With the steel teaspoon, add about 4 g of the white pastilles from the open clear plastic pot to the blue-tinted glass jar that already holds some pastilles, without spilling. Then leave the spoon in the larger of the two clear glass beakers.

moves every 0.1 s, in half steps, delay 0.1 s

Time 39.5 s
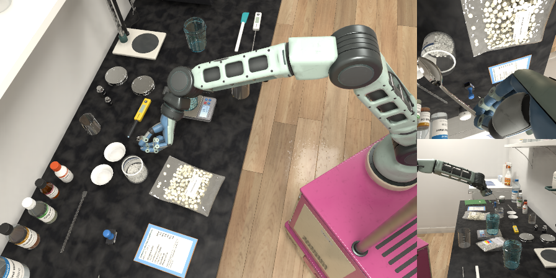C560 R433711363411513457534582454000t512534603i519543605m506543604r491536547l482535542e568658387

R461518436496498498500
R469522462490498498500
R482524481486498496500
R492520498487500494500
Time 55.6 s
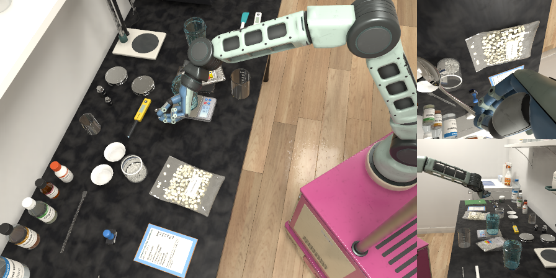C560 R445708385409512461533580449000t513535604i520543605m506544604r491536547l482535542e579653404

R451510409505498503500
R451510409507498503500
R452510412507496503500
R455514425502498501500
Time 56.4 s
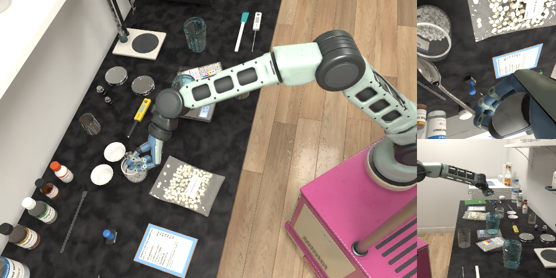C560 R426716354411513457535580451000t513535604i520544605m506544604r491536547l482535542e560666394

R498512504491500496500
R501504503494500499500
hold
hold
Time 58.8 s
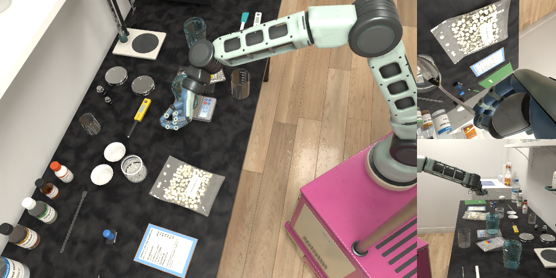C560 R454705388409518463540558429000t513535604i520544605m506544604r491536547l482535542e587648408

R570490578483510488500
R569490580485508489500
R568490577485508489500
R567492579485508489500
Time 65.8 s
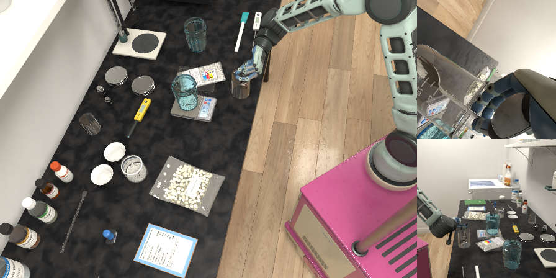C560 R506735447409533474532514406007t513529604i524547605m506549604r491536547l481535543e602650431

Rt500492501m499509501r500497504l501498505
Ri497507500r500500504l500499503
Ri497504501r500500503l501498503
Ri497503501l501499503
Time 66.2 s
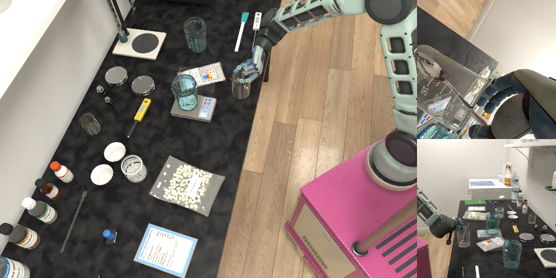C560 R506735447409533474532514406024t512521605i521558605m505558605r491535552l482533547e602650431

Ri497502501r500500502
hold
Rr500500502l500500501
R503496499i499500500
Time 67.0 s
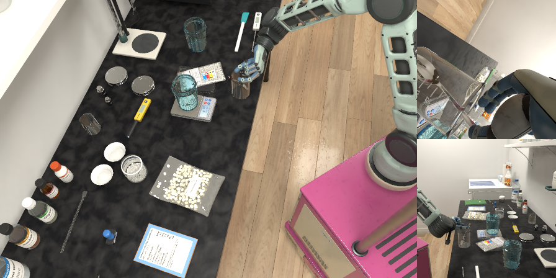C560 R508734448409533474532514406025t513521605i520558606m505558605r491534555l482533550e604649430

R528478506
R532466508
R535454510
R536442508497500501500
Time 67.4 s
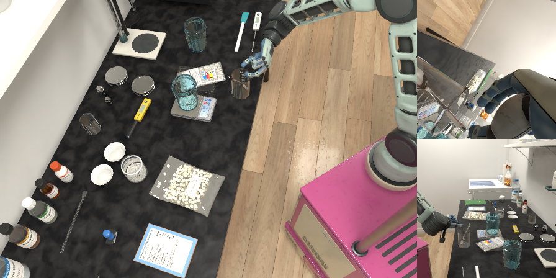C560 R515727450409533474532514406025t513521605i520558606m505558605r491534555l482533550e609645427

R538434509
R539432511
R535436510
R530446507
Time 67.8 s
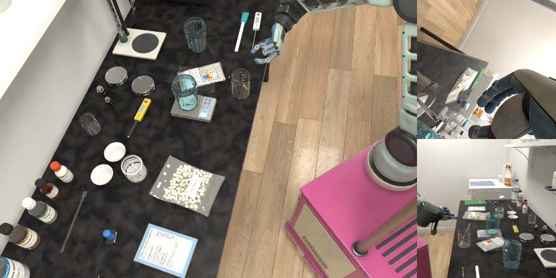C560 R523714452409532474532513406025t513521605i520558606m505558605r491534555l482533550e616641420

R521460503
R513476501
R504488500
R501496498
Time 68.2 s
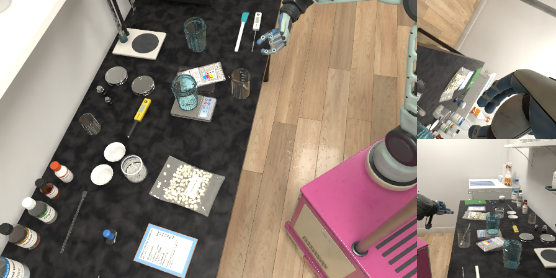C560 R526708453409532474532513406025t513521605i520558606m505558605r491534555l482533550e619640418

hold
hold
hold
R501498498
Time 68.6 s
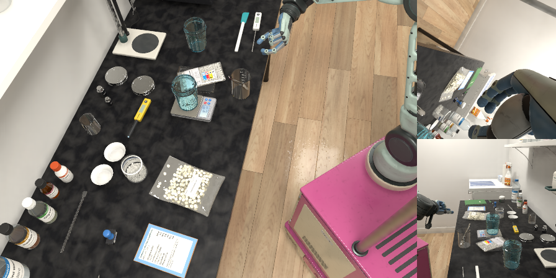C560 R526708453409532474532513406025t513521605i520558606m505558605r491534555l482533550e619640418

hold
hold
hold
hold
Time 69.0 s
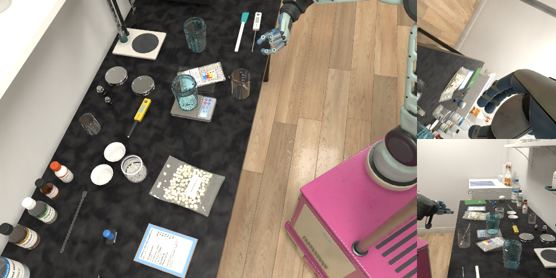C560 R526708453409532474532513406025t513521605i520558606m505558605r491534555l482533550e619640418

done
